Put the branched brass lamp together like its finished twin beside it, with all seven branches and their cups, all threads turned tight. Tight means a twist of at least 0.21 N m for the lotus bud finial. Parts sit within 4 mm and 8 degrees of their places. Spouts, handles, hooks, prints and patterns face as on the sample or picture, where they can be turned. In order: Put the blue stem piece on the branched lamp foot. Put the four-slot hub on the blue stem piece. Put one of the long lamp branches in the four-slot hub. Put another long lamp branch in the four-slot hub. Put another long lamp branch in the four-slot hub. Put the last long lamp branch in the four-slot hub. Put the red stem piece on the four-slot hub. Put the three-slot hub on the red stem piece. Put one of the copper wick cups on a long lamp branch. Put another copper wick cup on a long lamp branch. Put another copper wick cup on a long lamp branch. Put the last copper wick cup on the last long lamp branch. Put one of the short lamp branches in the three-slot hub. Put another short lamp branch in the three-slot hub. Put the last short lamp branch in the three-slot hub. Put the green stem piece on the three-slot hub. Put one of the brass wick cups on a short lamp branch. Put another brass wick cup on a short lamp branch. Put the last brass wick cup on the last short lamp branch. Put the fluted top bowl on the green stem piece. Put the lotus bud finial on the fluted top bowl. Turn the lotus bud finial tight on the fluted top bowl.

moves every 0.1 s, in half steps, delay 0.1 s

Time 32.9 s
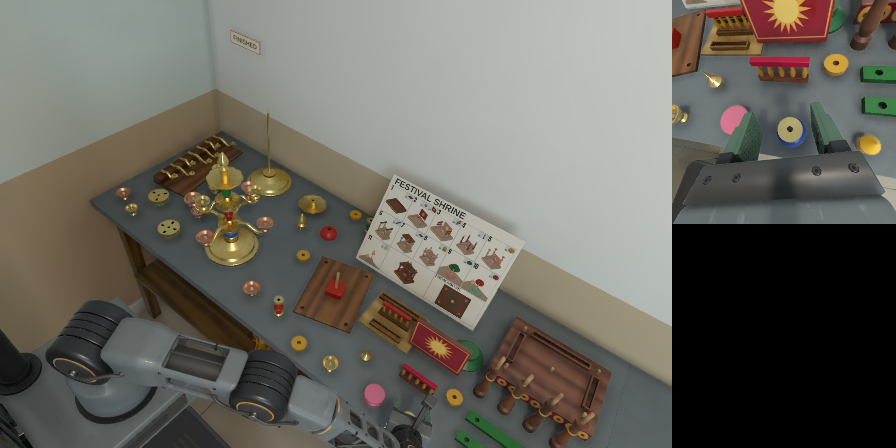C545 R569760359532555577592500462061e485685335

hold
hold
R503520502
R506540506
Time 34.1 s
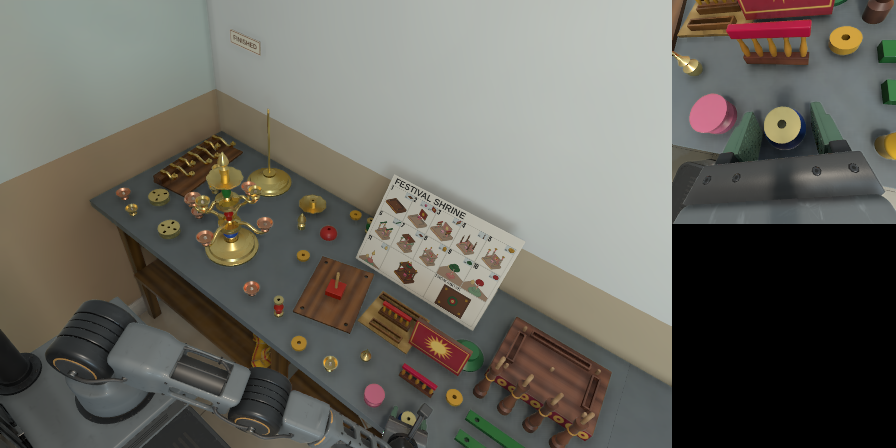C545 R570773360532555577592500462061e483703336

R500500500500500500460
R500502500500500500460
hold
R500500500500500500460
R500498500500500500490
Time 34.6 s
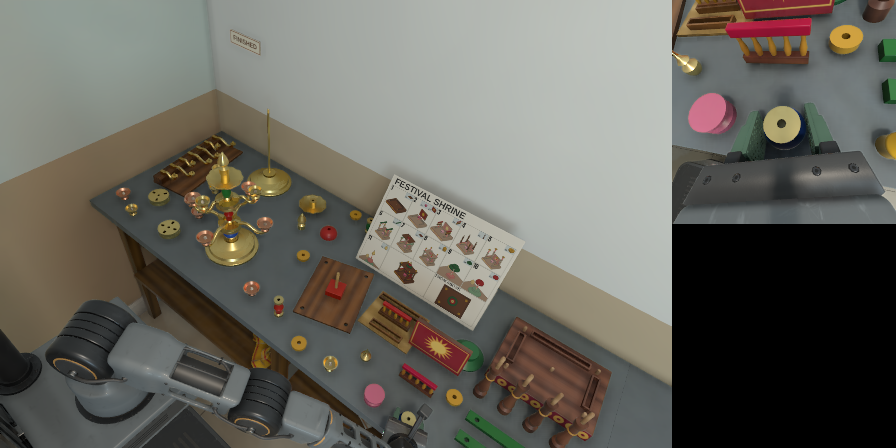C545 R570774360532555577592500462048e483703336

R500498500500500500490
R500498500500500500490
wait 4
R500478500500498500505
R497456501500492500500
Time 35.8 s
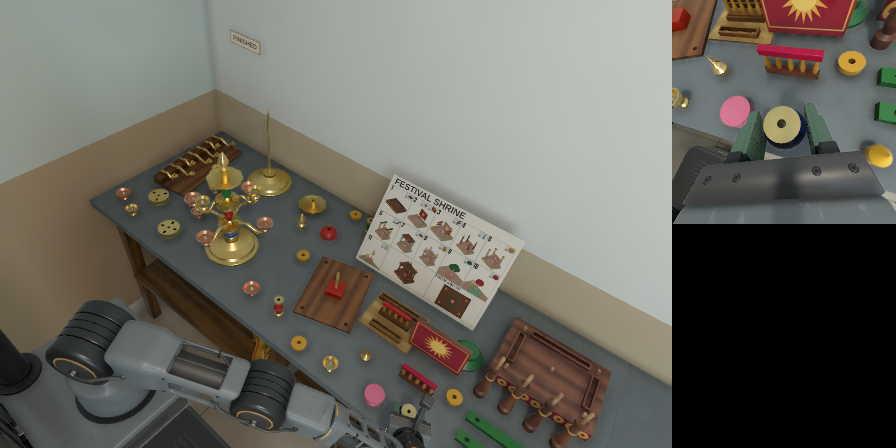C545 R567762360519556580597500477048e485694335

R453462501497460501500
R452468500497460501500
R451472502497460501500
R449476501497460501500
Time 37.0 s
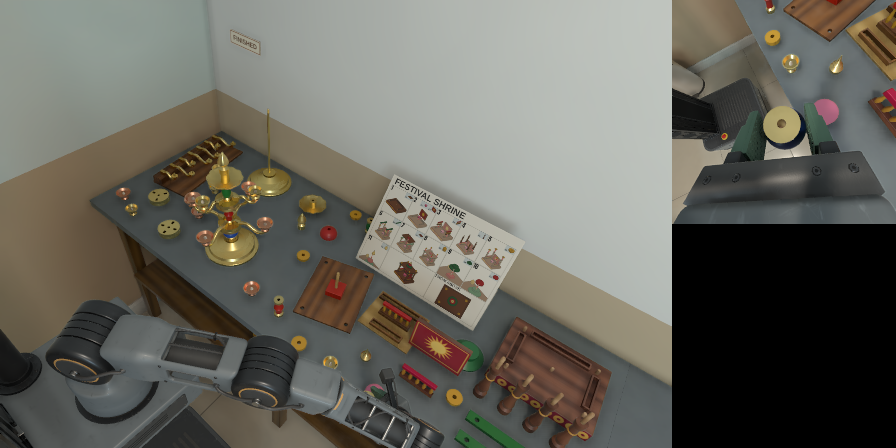C545 R537747359454561565581500558048e486679338

R464482494498460499500
R466484495498460499500
R470482492498462499500
R473482492500462500500
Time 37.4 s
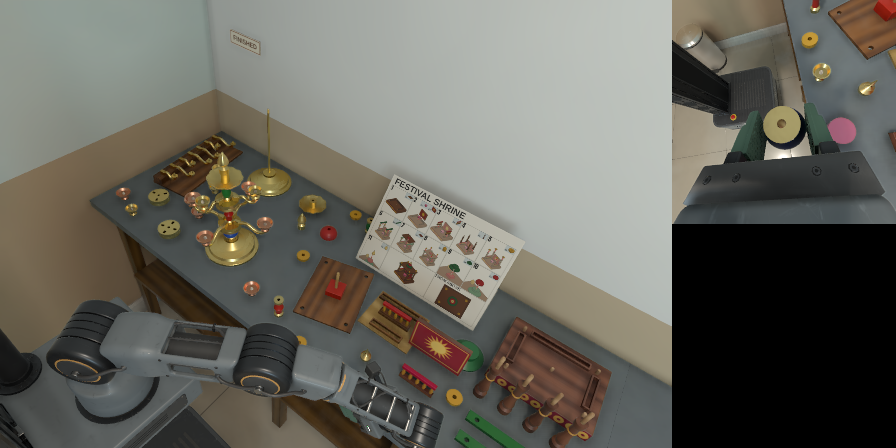C545 R531744357440562550564500577048e486674341

R479480493500460500500
R480480491500460500500
R484480491499462497500
R487480490499462497500
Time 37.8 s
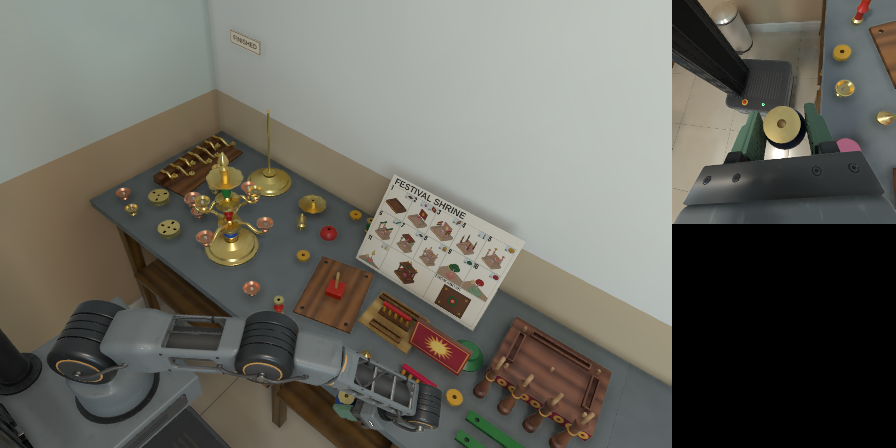C545 R525740355427562529537500593048e486671346

R490478490500462500500
R491480491500462500500
R496478491500462500500
R499478490500460500500
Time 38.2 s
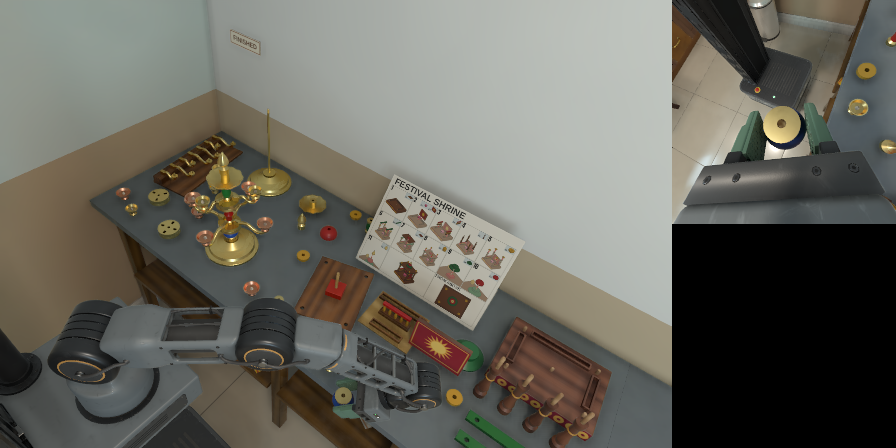C545 R523735353423563507510500600048e485668350

R502478488498460499500
R504478489501462498500
R507478488501462498500
R509480489500464500500
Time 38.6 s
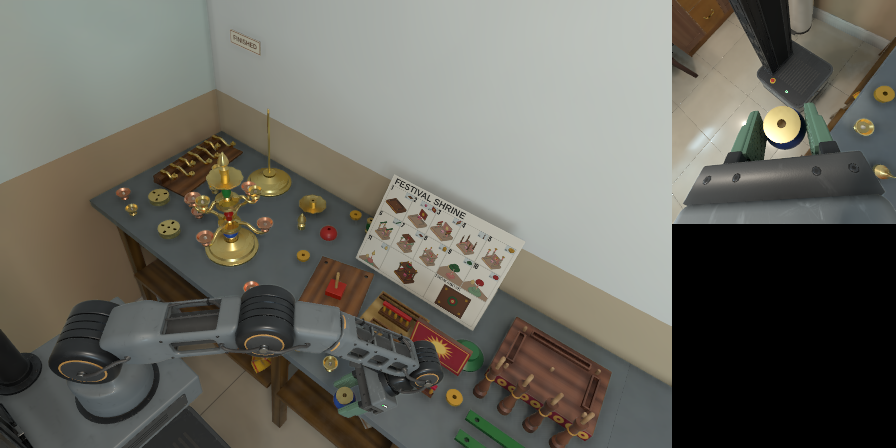C545 R524731351425564486481500598048e485664354

R507486495500478500500
R503494499500492500500
hold
hold
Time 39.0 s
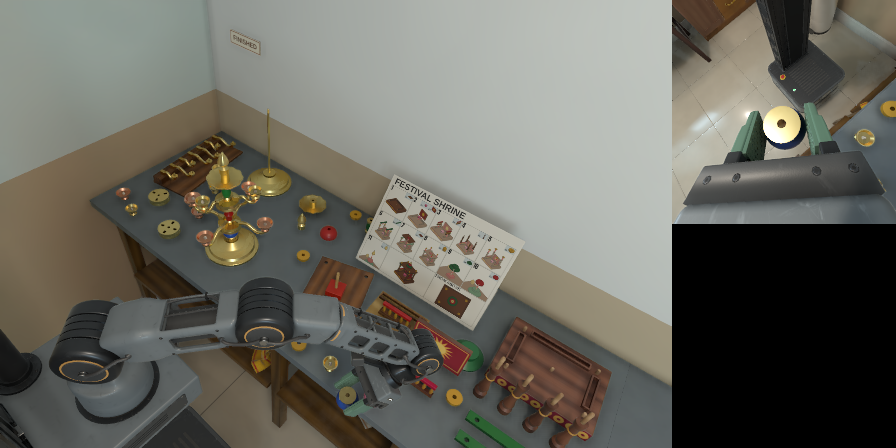C545 R525729350427564475468500595048e484663357

R506492497500484500500
R513482489500468500500
R518476489500462500500
R518476487500462500500
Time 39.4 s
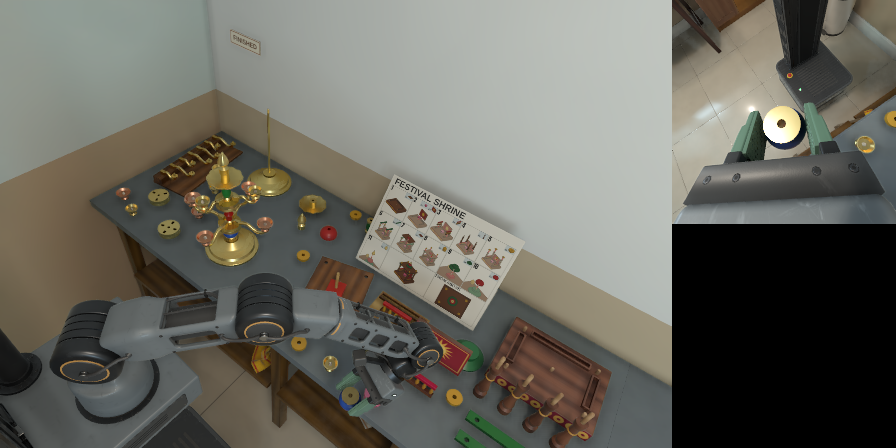C545 R527726348432564465454500589048e484661358

R520478488500462500500
R523478488500462500500
R525478489500460500500
R526480490500460500500
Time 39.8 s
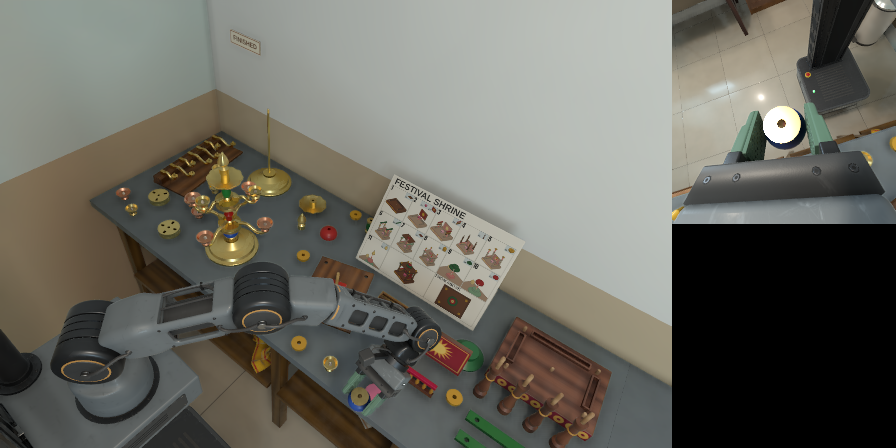C545 R531722346444564447431500572048e482658361

R529478489500462500500
R529478489500462500500
R532480488500462500500
R534478489500462500500
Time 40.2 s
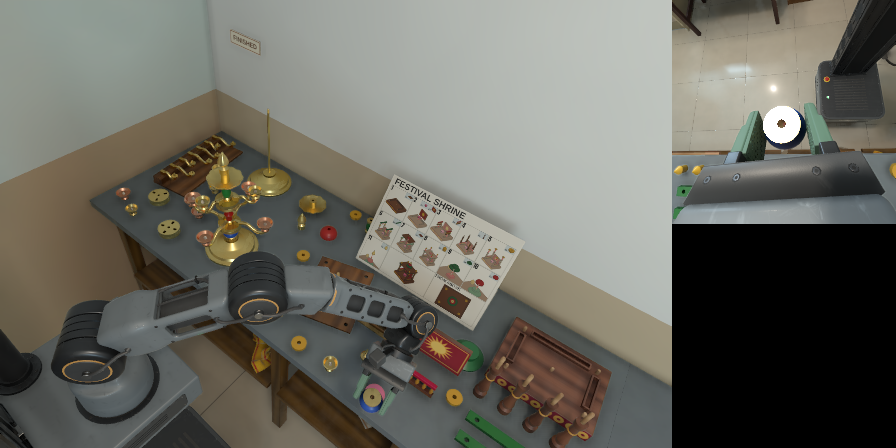C545 R537717343462564433413500550048e480654363

R534478489500462500500
R535478487498460499500
R535480487498462499500
R536478488500462500500
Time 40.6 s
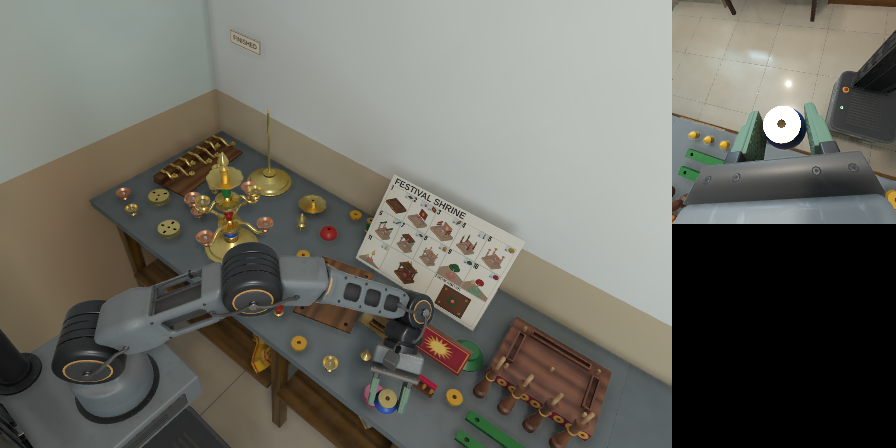C545 R544714341479564426404500527048e478649364

R539478487500462500500
R540476486498462499500
R540476486498462499500
R540476486498460499500
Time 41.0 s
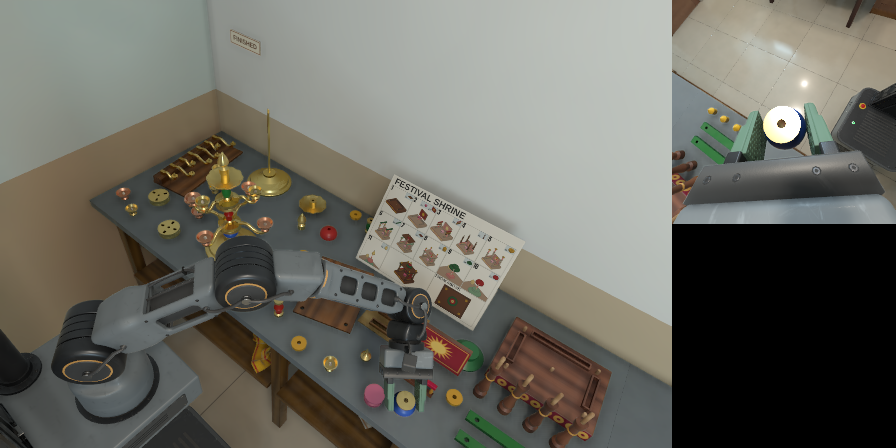C545 R553709338503563422400500496048e475644363

R543474485498460499500
R542474482498462499500
R544472483498462499500
R542472482497462498500
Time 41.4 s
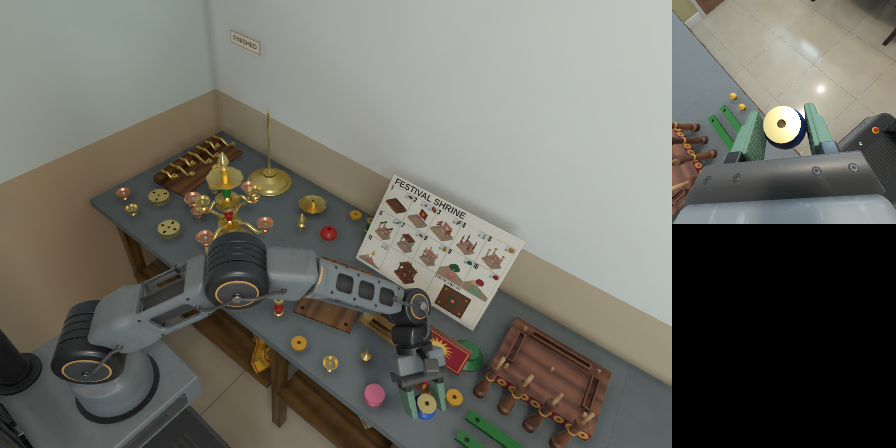C545 R561704335523562425404500471048e473640361

R545470481497462498500
R546472480497462498500
R547468478497462498500
R545468477497462496500
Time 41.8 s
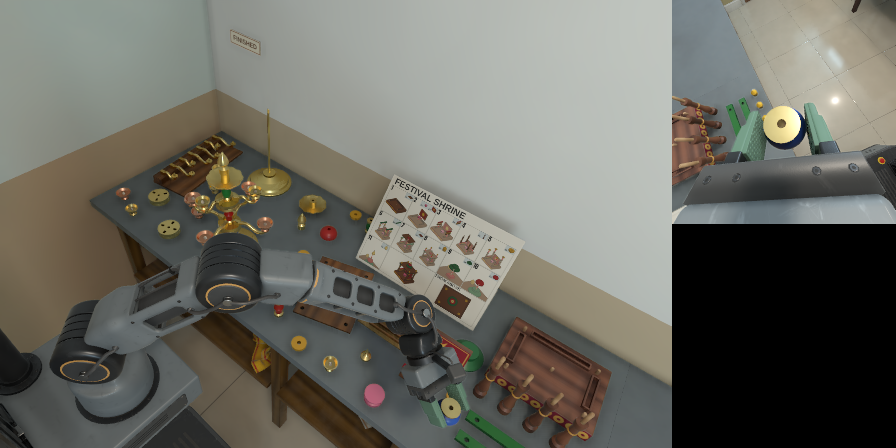C545 R571698331544560433416500445048e471637357

R545466477497462496500
R545466477497462496500
R543464476497464496500
R539466476498466495500
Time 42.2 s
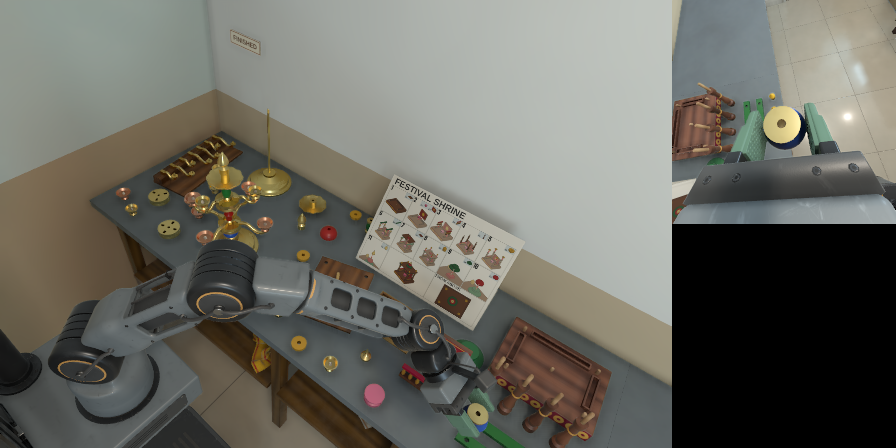C545 R582691326564557448437500422048e470635352

R531474481498474495500
R521482487497484496500
R510492494498492499500
hold
